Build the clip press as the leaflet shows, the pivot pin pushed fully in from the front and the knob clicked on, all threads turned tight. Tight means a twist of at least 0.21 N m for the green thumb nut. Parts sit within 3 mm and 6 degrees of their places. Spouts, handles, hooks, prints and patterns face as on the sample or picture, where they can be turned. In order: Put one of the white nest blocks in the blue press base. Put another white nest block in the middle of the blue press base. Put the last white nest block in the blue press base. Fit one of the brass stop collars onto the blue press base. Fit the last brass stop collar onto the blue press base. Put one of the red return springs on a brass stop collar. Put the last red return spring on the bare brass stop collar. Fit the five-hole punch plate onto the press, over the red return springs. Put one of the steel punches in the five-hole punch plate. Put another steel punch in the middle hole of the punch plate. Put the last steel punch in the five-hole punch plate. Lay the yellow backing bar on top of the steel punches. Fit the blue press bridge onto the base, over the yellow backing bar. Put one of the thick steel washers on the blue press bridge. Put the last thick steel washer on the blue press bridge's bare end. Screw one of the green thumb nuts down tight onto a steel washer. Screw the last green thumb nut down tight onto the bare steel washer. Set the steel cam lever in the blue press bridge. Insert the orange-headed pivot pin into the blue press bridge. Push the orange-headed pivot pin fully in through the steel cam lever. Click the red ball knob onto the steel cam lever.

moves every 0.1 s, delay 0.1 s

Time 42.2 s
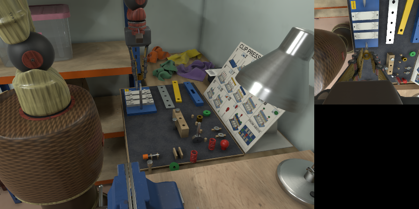C533 R477595458501600499598500518021e409453424

hold
hold
hold
hold
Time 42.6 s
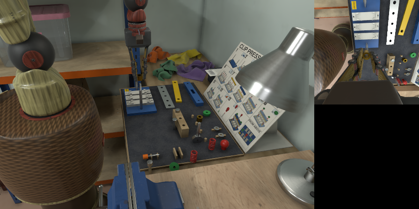C533 R477595458501600500598500519021e409453424

R500499498
hold
hold
hold
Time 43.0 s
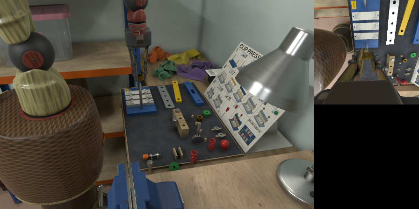C533 R478596458500600500598500519021e410453424

R499504499
R500511500
R500519500
R500521499
R499520498
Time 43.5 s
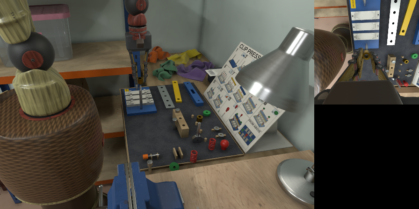C533 R478601458500600499598500519021e415455427

R498514499501500500500
R498507499
hold
hold
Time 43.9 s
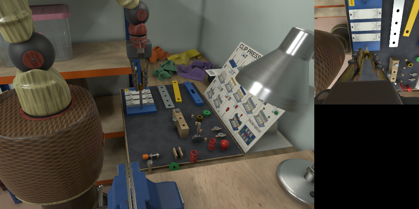C533 R478607458500600500598500519021e418456428

hold
hold
R500500499
R500502499
R499503499
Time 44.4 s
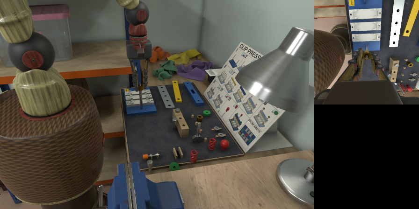C533 R478607458500600500598500519021e418456429

R499503499
R499503499
R499503499
hold
